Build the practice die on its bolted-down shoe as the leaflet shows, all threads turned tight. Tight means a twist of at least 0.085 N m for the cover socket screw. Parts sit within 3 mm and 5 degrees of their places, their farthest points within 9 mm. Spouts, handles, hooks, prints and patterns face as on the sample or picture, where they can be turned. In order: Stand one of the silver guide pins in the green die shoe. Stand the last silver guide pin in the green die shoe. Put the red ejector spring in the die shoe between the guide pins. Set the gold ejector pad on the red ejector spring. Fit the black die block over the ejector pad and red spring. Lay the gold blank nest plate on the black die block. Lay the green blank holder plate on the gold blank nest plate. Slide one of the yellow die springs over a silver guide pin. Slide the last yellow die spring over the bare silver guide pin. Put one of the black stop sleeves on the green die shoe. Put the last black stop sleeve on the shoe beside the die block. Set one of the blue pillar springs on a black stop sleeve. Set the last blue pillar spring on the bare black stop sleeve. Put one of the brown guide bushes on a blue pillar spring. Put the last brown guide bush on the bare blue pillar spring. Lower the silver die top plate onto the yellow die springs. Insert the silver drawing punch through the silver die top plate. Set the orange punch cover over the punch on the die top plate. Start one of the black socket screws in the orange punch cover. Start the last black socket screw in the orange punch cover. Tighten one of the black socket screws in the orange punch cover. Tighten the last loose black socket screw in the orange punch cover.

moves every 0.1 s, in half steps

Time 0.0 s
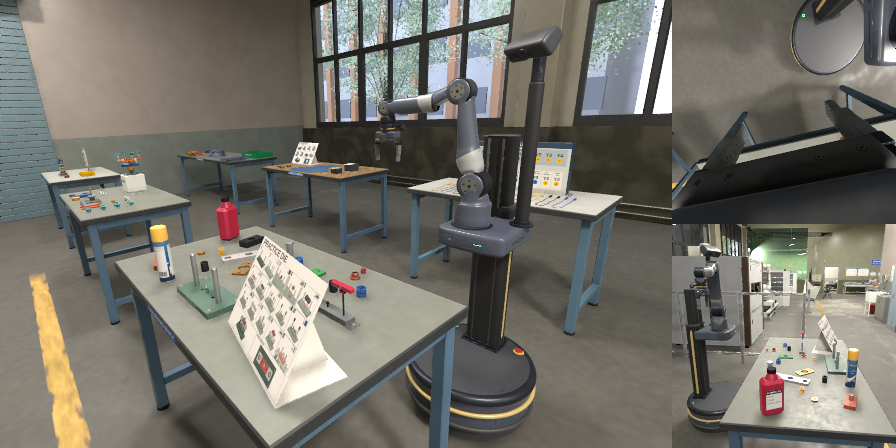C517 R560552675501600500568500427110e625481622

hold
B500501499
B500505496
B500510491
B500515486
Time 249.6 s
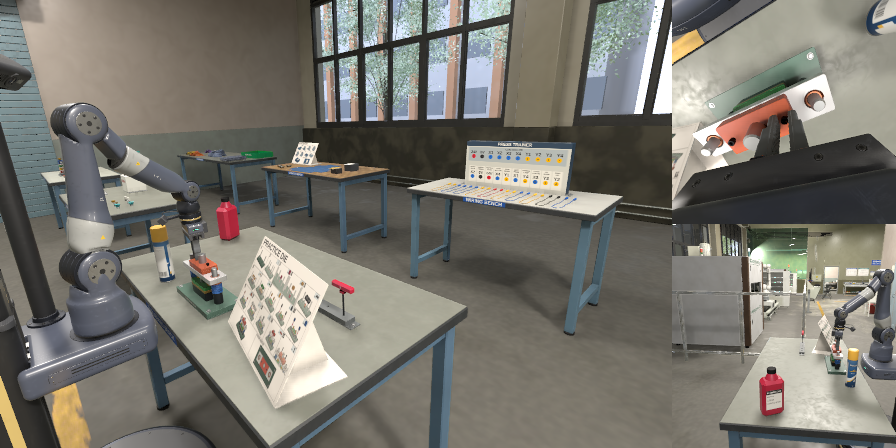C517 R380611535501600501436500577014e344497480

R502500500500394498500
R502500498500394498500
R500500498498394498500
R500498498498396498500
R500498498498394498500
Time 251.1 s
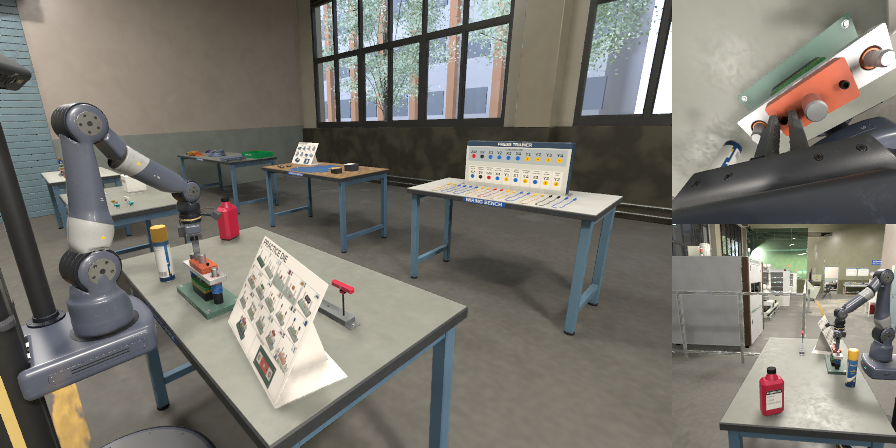C517 R380611535501600501546500411014e344497480

R500500498500478500500
hold
R500498500500500500485
hold
hold
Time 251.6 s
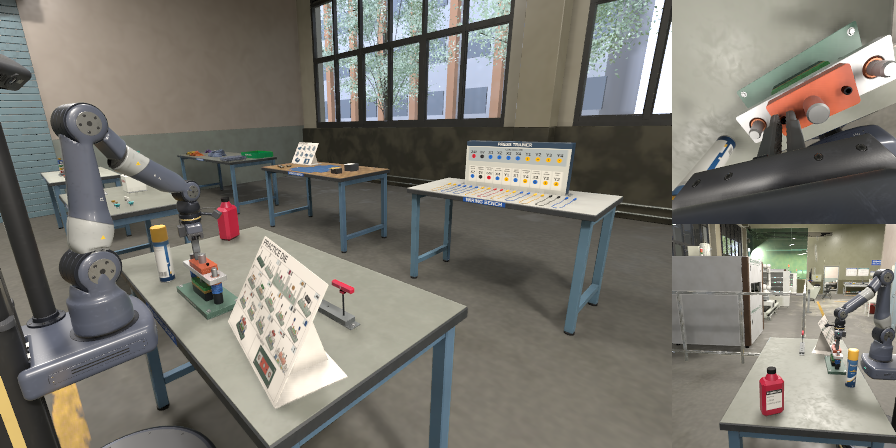C517 R380611535501600501550500413009e344497480

hold
R500500498500508500500
R500500498502544500500
R500500498502584502500
R500500498502604502500
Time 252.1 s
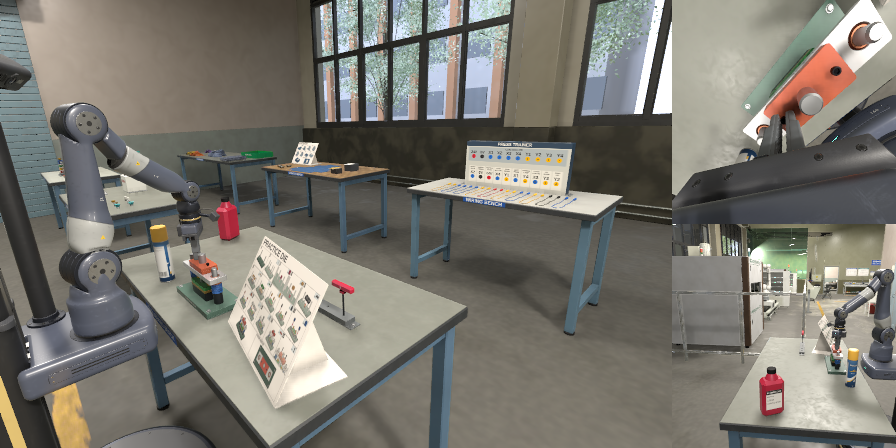C517 R380611535501600501510501401008e344497480

R500500498502606502500
R500500498502608502500
R500500498502608502500
R500500498502606502500
R500500498502606502500
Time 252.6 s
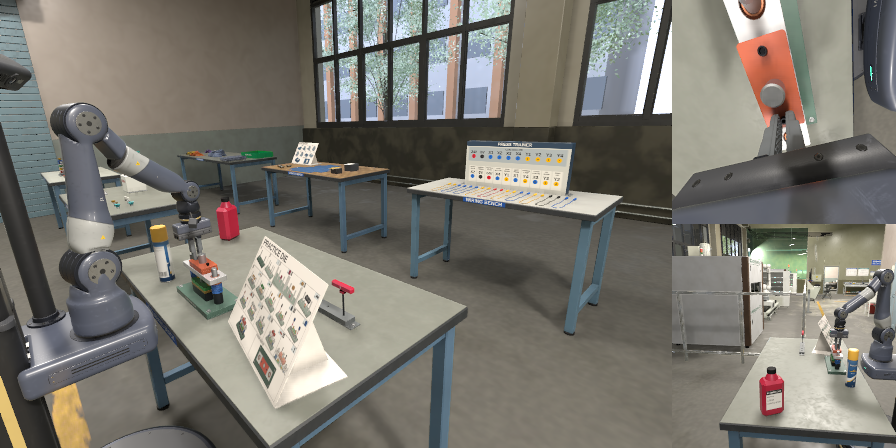C517 R380611535501600501421502438008e344497480

R500500498502606502500
R502500498502604502500
R502500498502604502500
R502500498502606502500
R502500498502608504500
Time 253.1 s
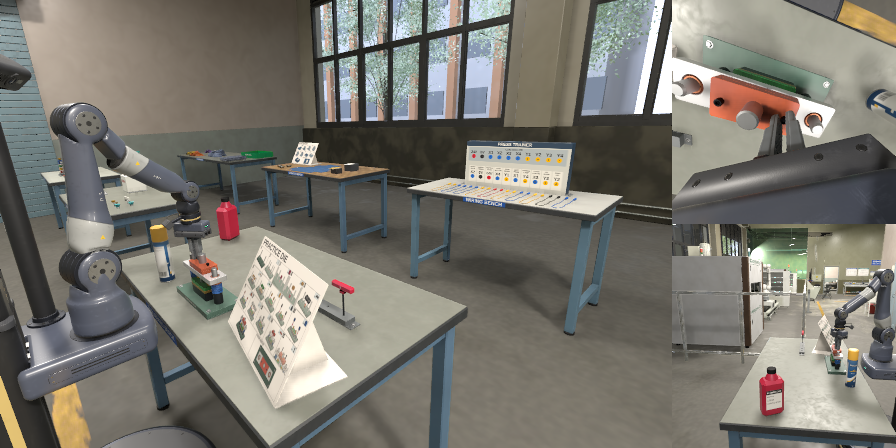C517 R380611535502600501405501532008e344497479

R502500498502606504500
R502500498502606502500
R502500498502606502500
R502500498502604502500
R502500498502606502500
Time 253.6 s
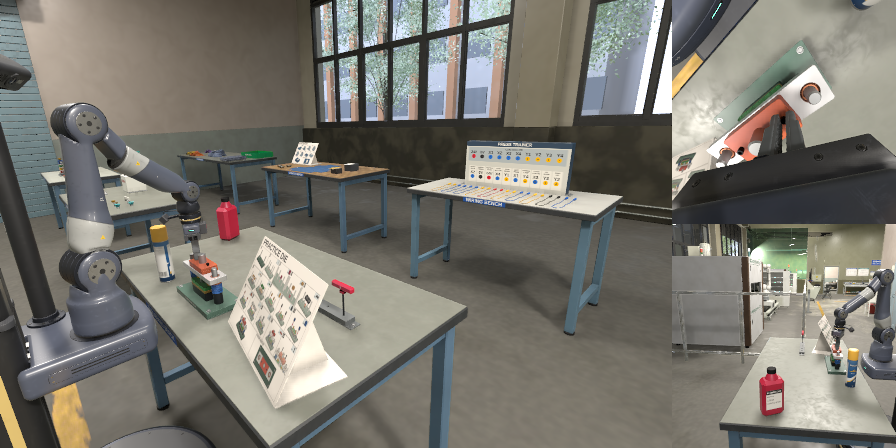C517 R380611535501600501476499597008e344497480

R502500498502608502500
R502500498502606502500
R502500498502608502500
R502500498502606502500
R502500498502608502500
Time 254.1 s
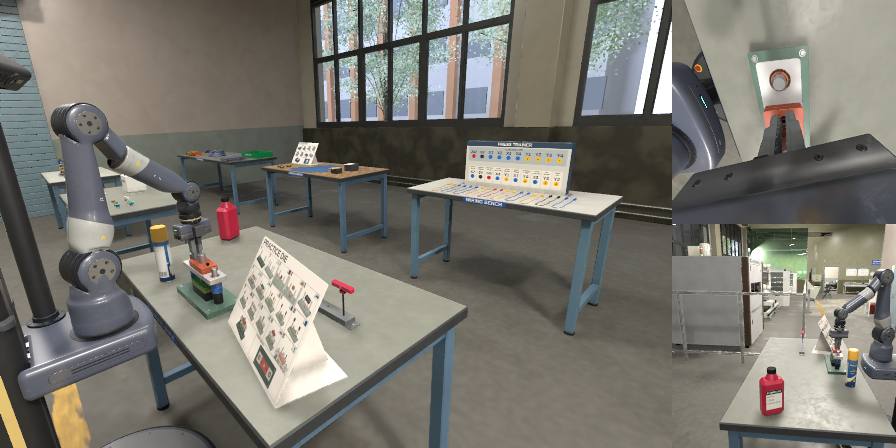C517 R380611535501600501568499573008e344497480

R502500498502608502500
R502500498502606502500
R502500498500606502500
R502500498500608502500
R502500498502598502500
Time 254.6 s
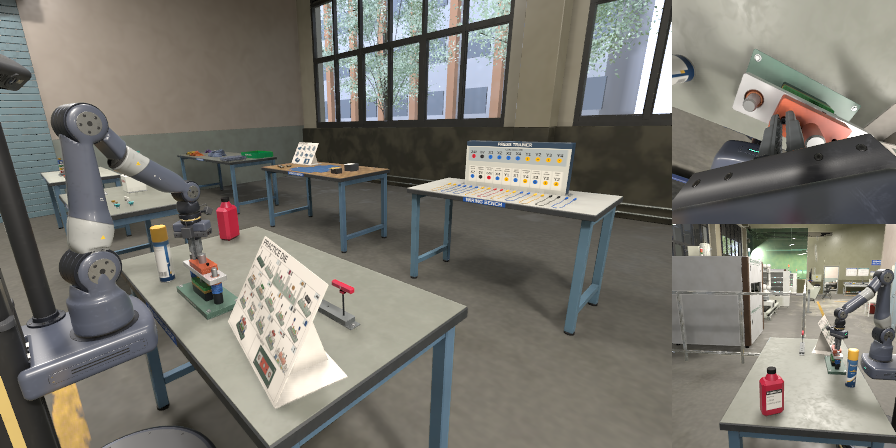C517 R380611535501600501598499482008e344497480

R502500498502562500500
R502500498500522500500
hold
hold
R502500498500498500510
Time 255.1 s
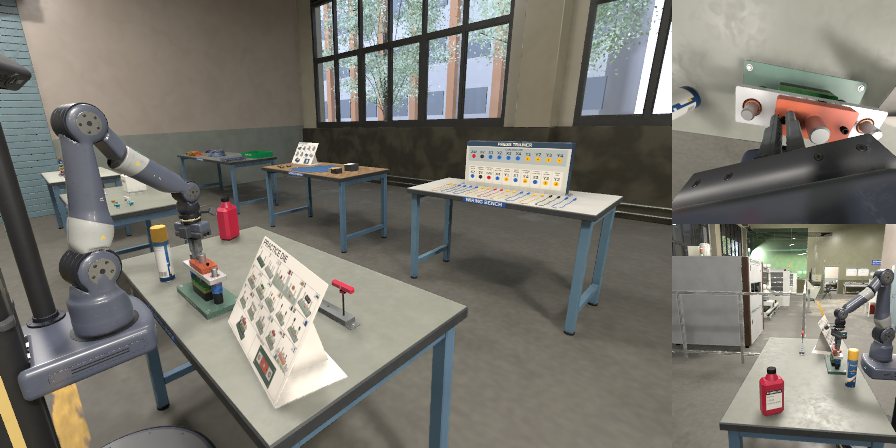C517 R380611535501600501593499464009e344497480

R502498498500498500506
R500498498
hold
R500500500500492500500
R500498500500456500500
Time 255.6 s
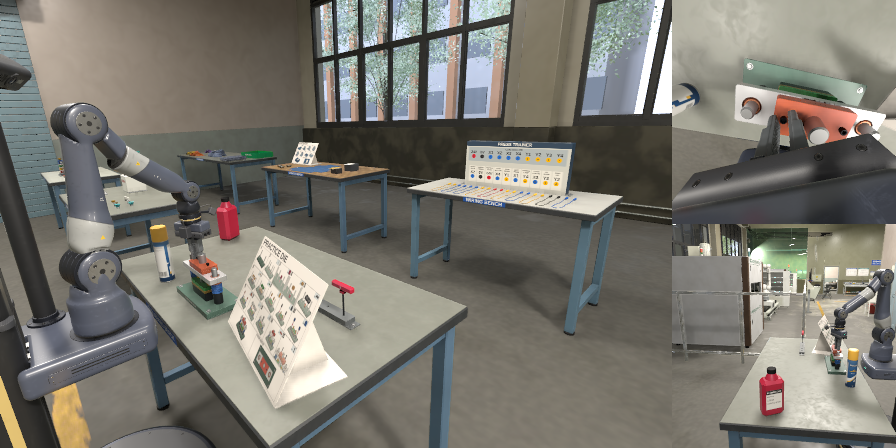C517 R380611534501600501596499471014e344497480

R500498498500416500500
R500500498498396498500
R500500498498394498500
R500500500500394498500
R502500500500394498500
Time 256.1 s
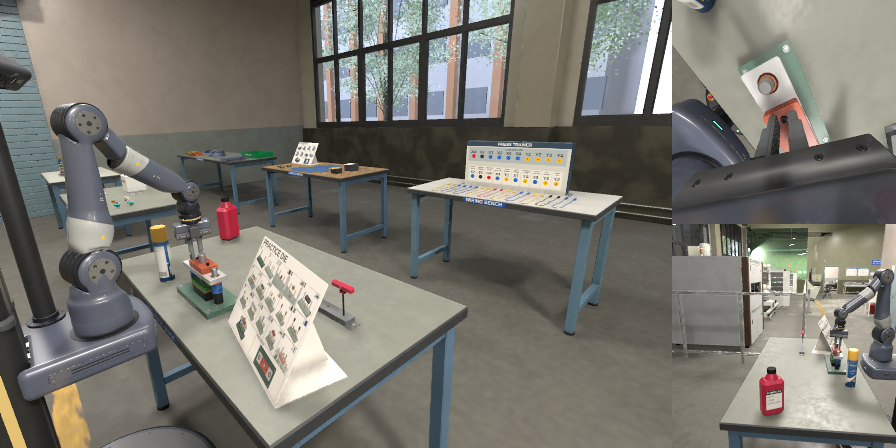C517 R380611534501600501579498561014e344497480

R502500498498394498500
R500498498498394500500
R500498500498392500500
R500500500500392498500
R500500498500394498500
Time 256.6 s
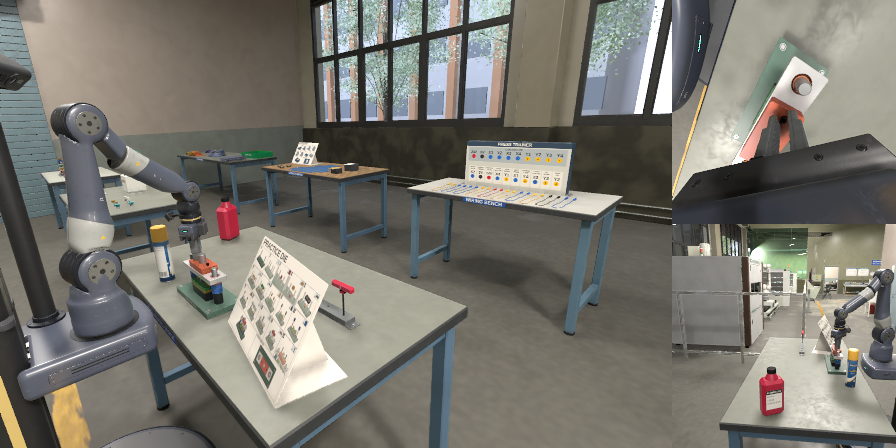C517 R380611535501600501491499600014e344497480

R500500498498396498500
R500500498498394498500
R500500500498392500500
R500498498500392500500
R502498498500396498500
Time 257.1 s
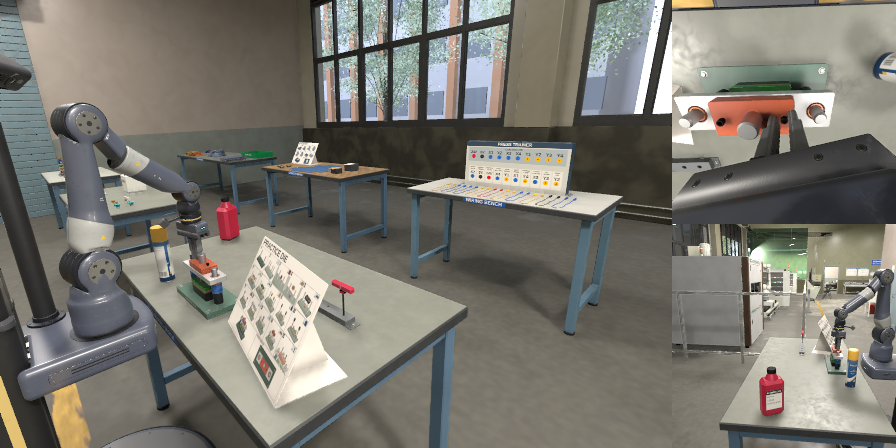C517 R380611534501600501411500546014e344497480

R502500498498396498500
R500500500498392498500
R500500500500394498500
R500498498500394498500
R500498498498394498500
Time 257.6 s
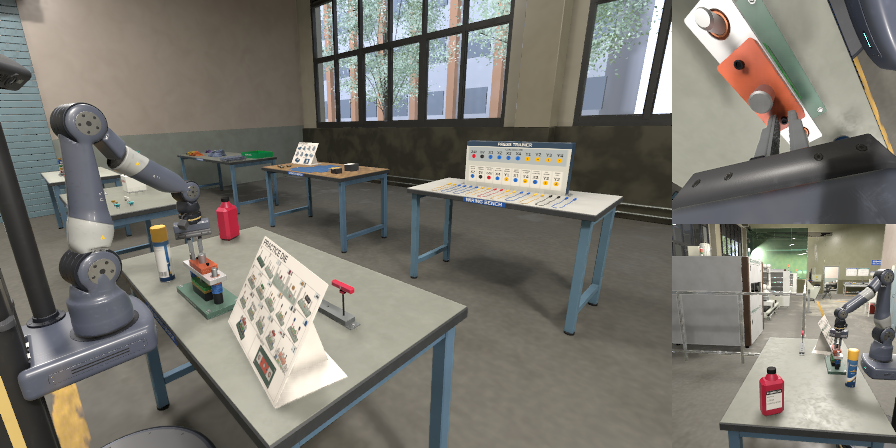C517 R380611534501600501413502451014e344497479

R500500500498394498500
R500500500498392498500
R500500498500394498500
R500500498500394500500
R502500498498394498500
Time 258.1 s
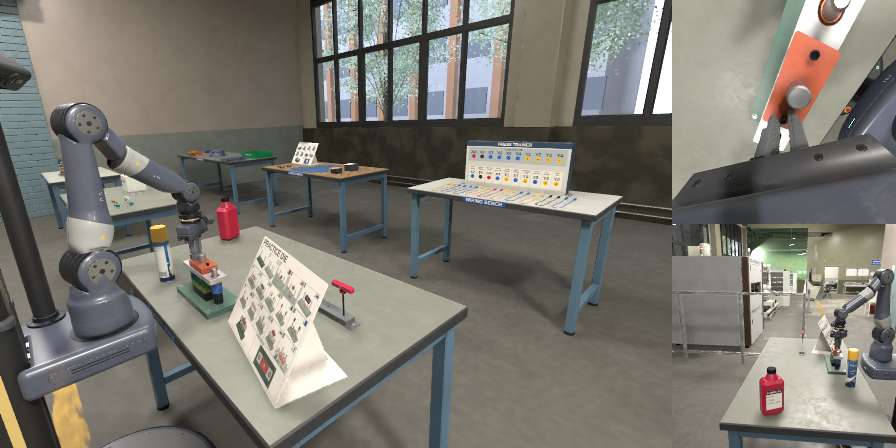C517 R380611534501600501495501400014e344497480

R502498500498394498500
R500498500500402498500
R500500498500438500500
hold
hold
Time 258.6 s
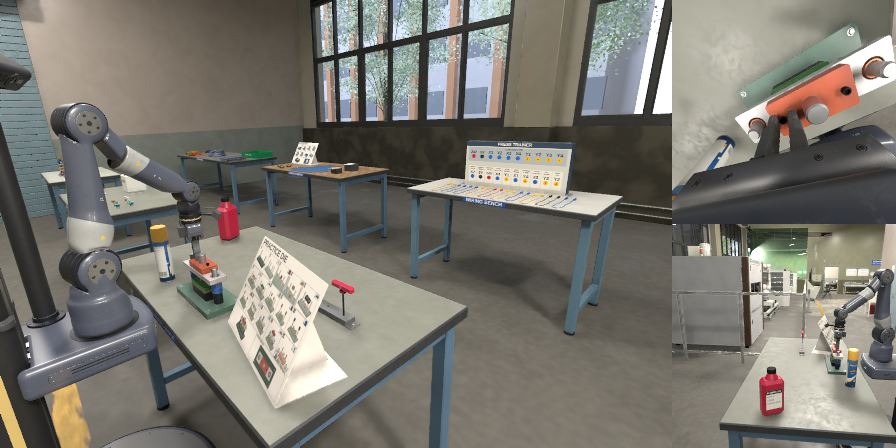C517 R380611534501600501550500414014e344497480

R500500500500500500485
hold
hold
hold
R500498498500508500500
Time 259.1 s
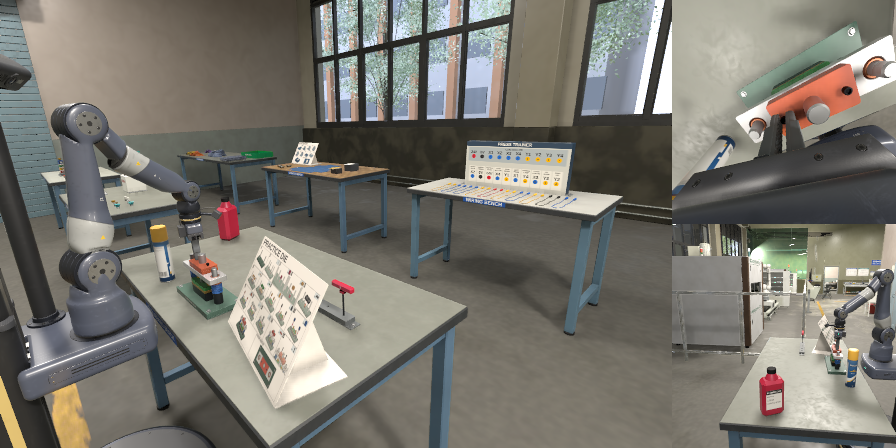C517 R380611535501600501550500413008e344497480

R500498498500544500500
R500498498502584500500
R500498498502602502500
R500498498502606502500
R502498498502608502500
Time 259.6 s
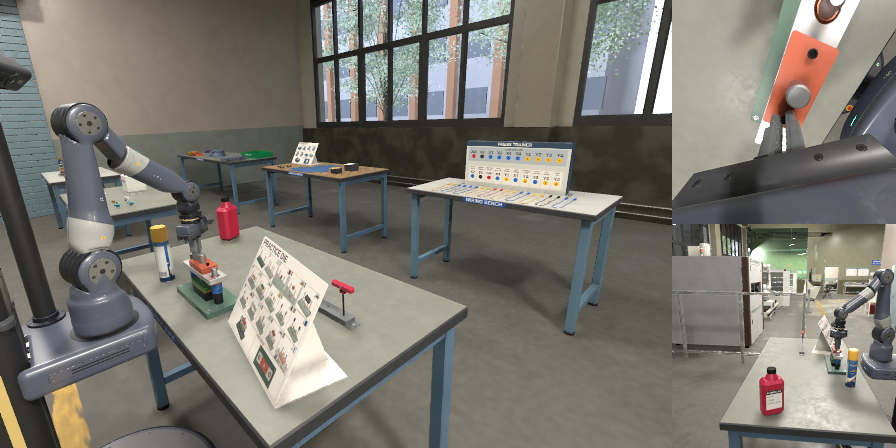C517 R380611535501600501471501404008e344497480

R502500498502608502500
R502500498502604502500
R500500498502606502500
R500500498502608502500
R502498498502606502500
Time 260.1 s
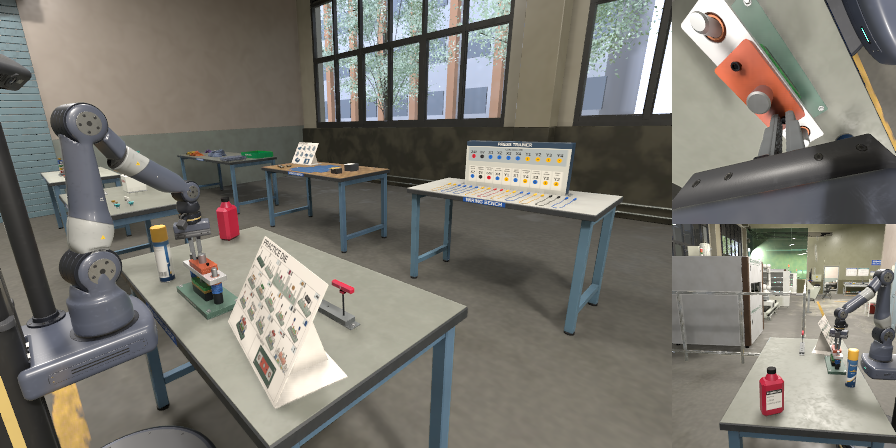C517 R380611535501600501404502473008e344497480

R502498498502606502500
R502500498502606502500
R502500498502606502500
R502500498502606502500
R502500498502606502500
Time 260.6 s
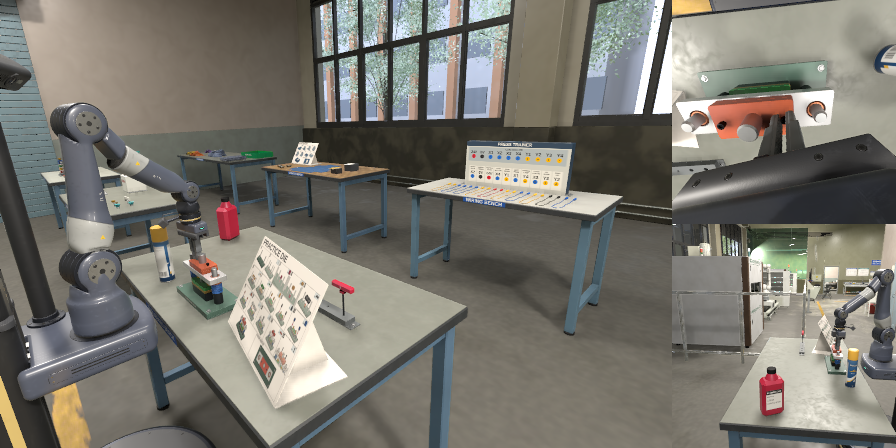C517 R380611535502600501425501566008e344497480

R502498498502604502500
R502498498502606502500
R502498498502606502500
R502498498502606502500
R502498498502606502500
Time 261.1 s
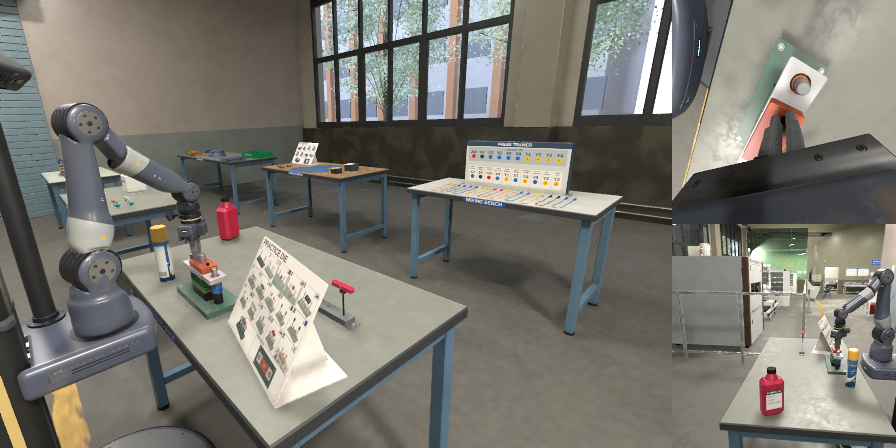C517 R380611535501600500515499599008e344497480

R502500498502606502500
R502500498502606502500
R502500498502608502500
R502500498502608500500
R502500498502606500500
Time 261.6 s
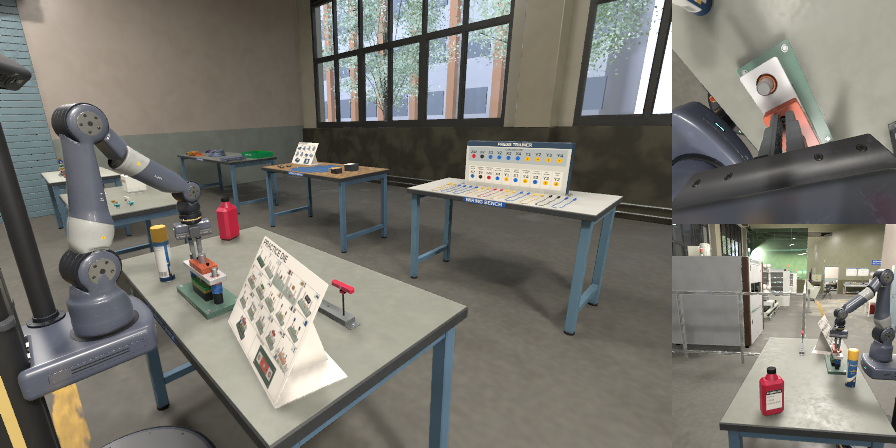C517 R380611535501600500591499541008e344497480

R502500498502608500500
R502500498502606500500
R502500498502598500500
R502500498502560500500
R502500498502522500500
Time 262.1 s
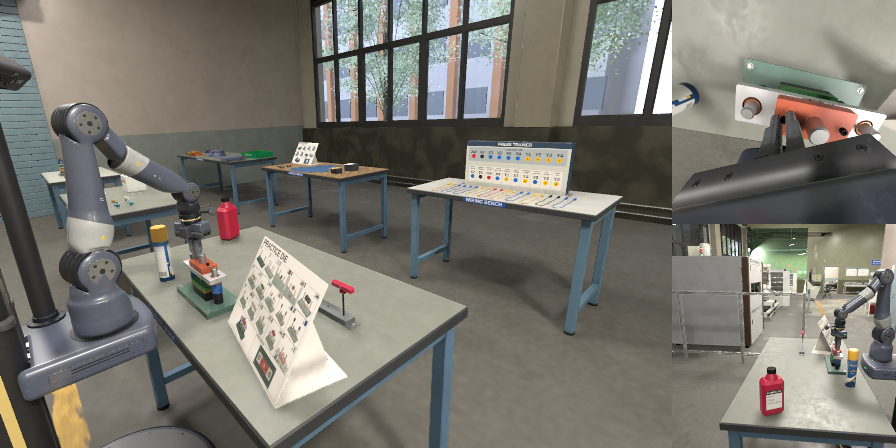C517 R380611534501600501594499466008e344497480

hold
hold
R502500498500500500510
R502498498500500500507
hold
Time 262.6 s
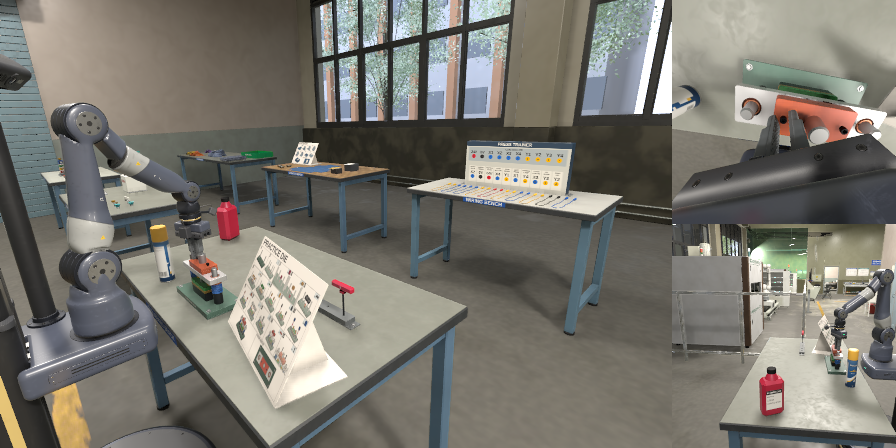C517 R380611534501600501594499465015e344497480

hold
R500500500500492500500
R500500500500454500500
R500500500500416498500
R500500498500398498500
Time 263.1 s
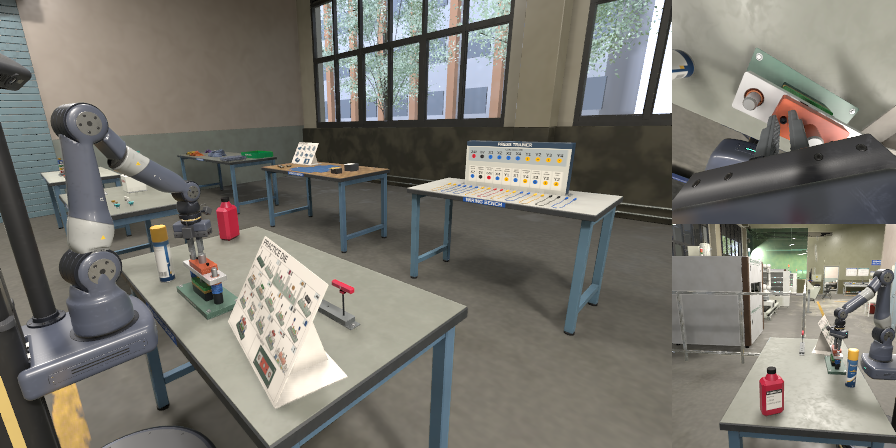C517 R380611535501600501600499506015e344497480

R500498498498394498500
R500498498498392498500
R500500500498394498500
R500500498500396500500
R500500498500394500500
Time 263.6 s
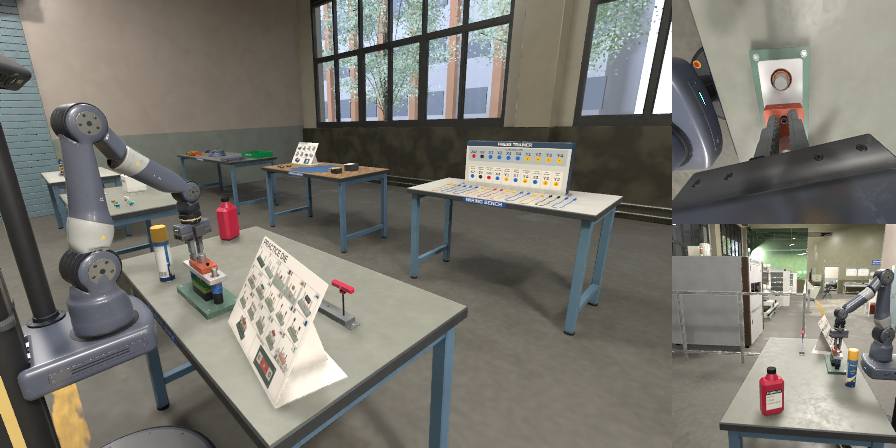C517 R380611534501600501548498588015e344497480

R500500498498394498500
R500500500498394498500
R502498500500394498500
R502498498500394498500
R500500498498396498500
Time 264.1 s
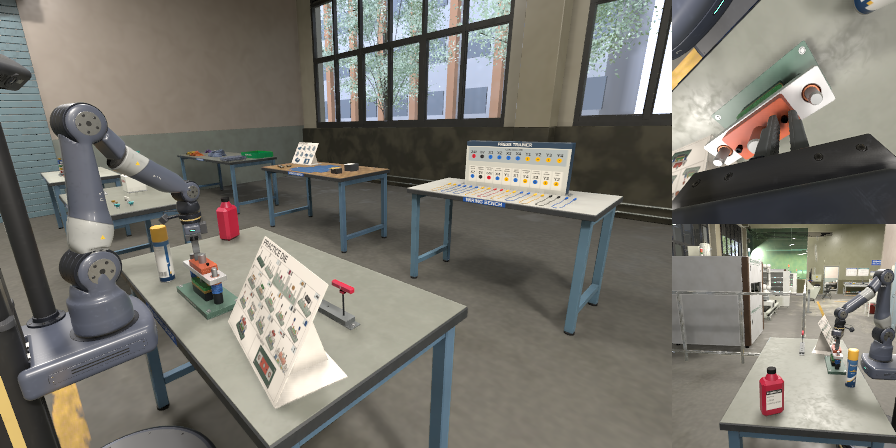C517 R380611534501600501453499588015e344497479

R500500500498394498500
R500500500498394500500
R500500498498394500500
R500500498500394498500
R500498498500394498500
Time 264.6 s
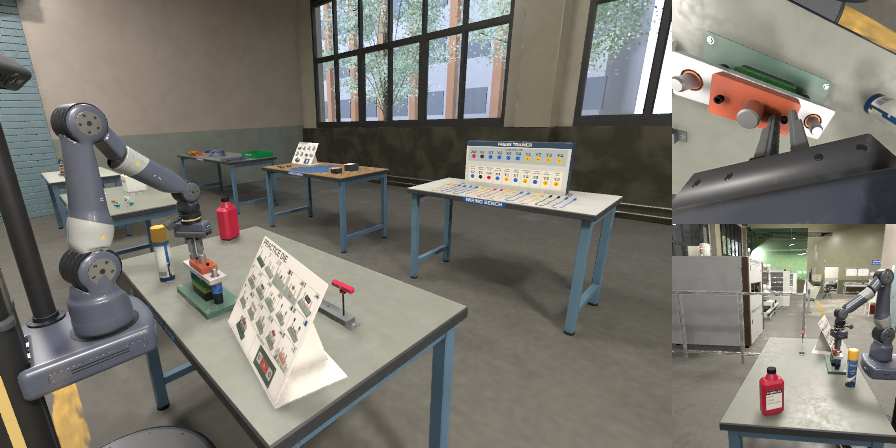C517 R380611534501600501400501508015e344497480

R500498498498394498500
R502500500498396498500
R500500500500394498500
R500500498500394498500
R500500498498392498500
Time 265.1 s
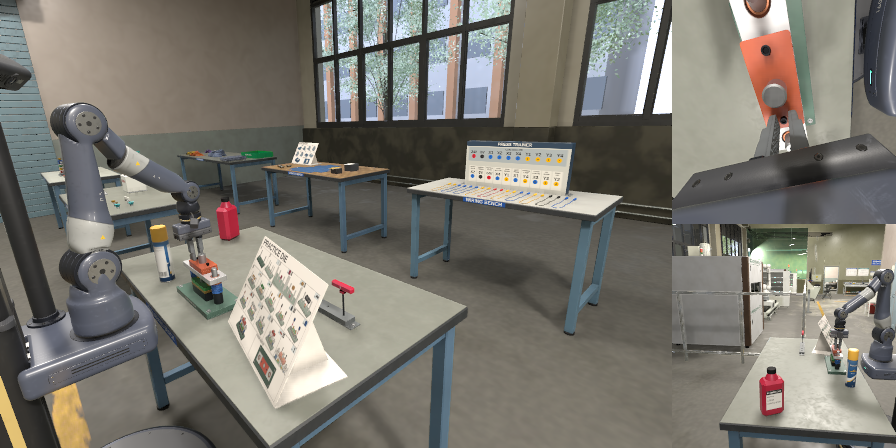C517 R380611534501600501439502421015e344497480

R502500500498394498500
R500500500500394498500
R500498498500394498500
R500498498498394498500
R502500498498400498500
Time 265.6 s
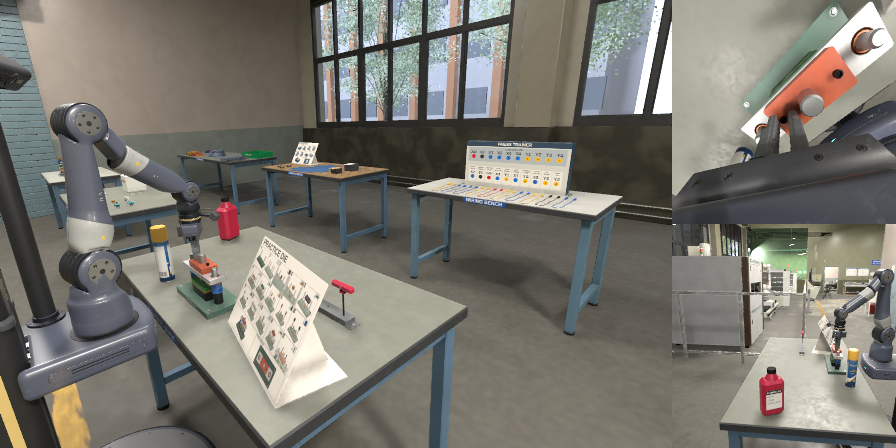C517 R380611534501600501533500406015e344497480

R500500498500440500500
R500500498500478500500
hold
R500500500500500500485
hold
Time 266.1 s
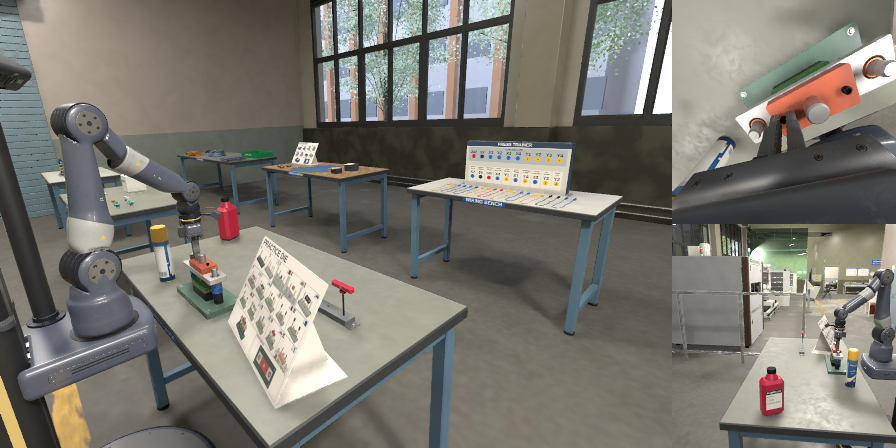C517 R380611535501600501550500413009e344497480

hold
hold
R502498498500508500500
R502498498500544500500
R502500498502584502500
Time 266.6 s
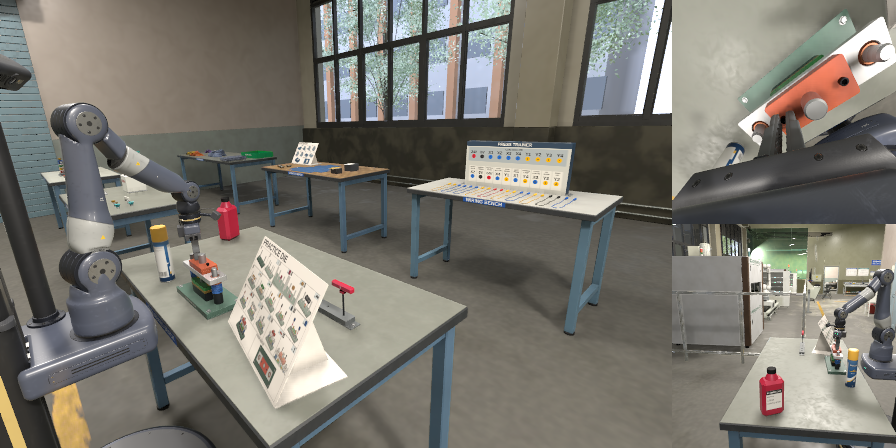C517 R380611535501600501529500404008e344497480

R502500498502602502500
R502498498502608502500
R502500498502608502500
R502500498502606502500
R502500498502608502500
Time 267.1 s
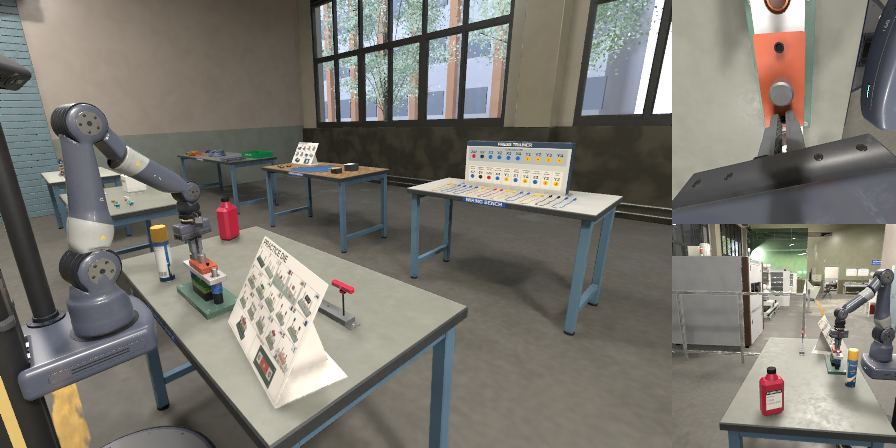C517 R380611535501600501436501423008e344497480

R502498498502606502500
R502498498502606502500
R502500498502610502500
R502500498502610502500
R502500498500608502500
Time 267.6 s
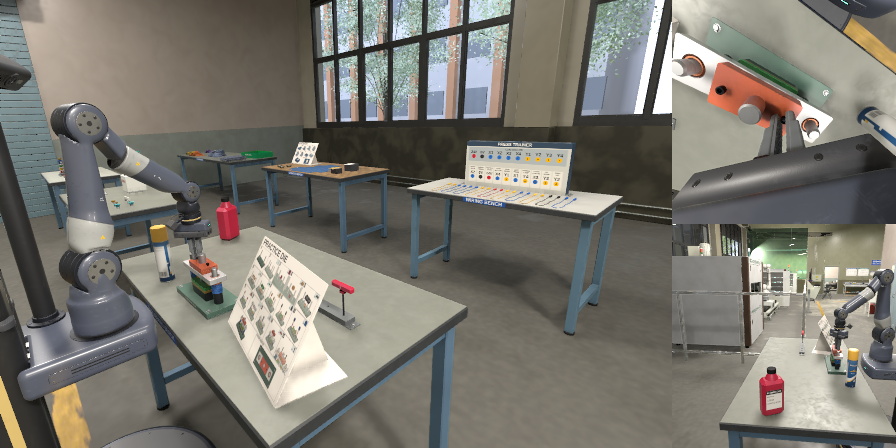C517 R380611534501600501401501513008e344497480

R502500498500606502500
R502500498502608502500
R502500498502606502500
R502500498502608502500
R502500498502608502500
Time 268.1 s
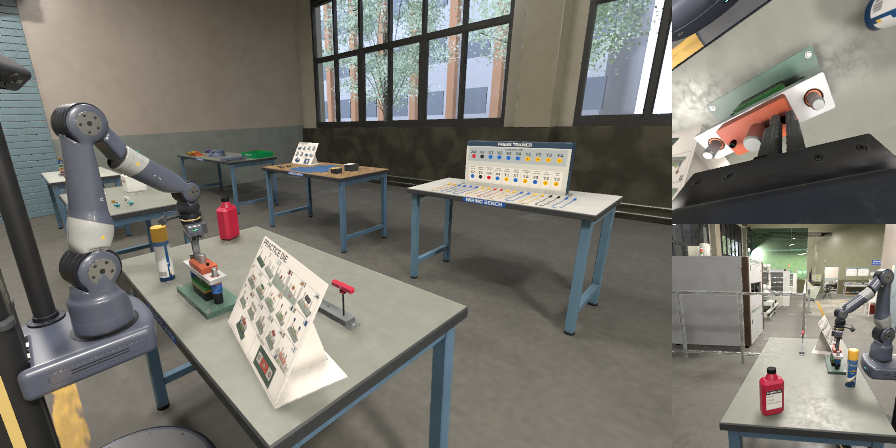C517 R380611535501600501457500590008e344497480

R502500498502606502500
R502500498502608502500
R502500498502610502500
R502500498502608502500
R500500498502608502500
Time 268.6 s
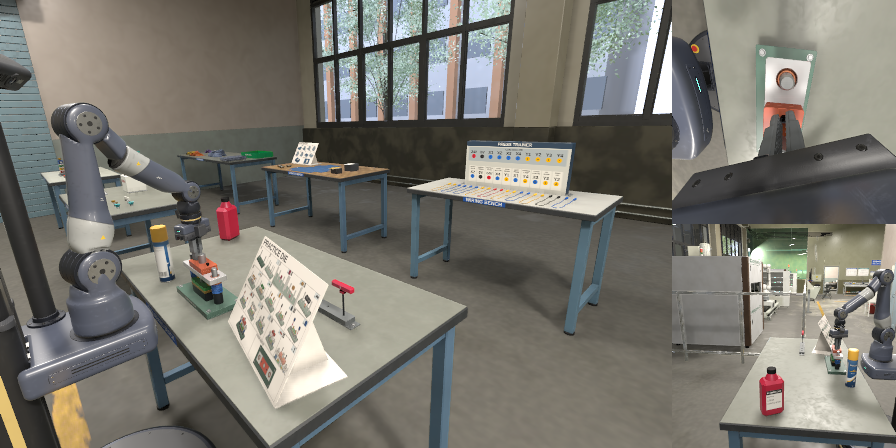C517 R380611534501600501552499585008e344497480

R500500498502608502500
R500500498500608502500
R500500500500610502500
R500500500502608500500
R500500500502608500500
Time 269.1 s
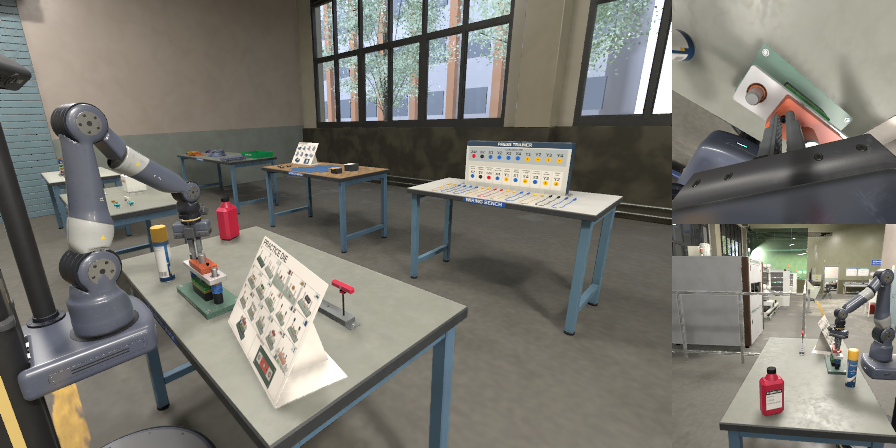C517 R380611534501600501600499502008e344497480

R502500500502600502500
R502500500500564500500
R502500498500524500500
hold
R502500498500502500500
hold
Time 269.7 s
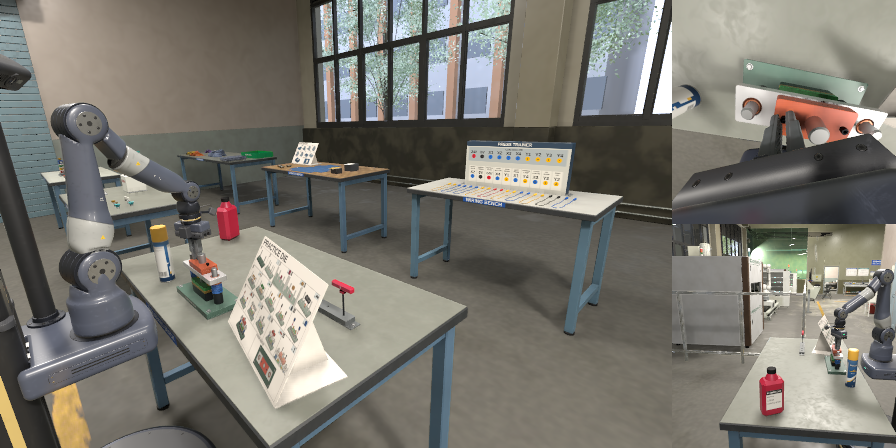C517 R380611534501600501594500465008e344497480

hold
R502500498500500500510
R502500498500500500507
hold
hold
R500496500
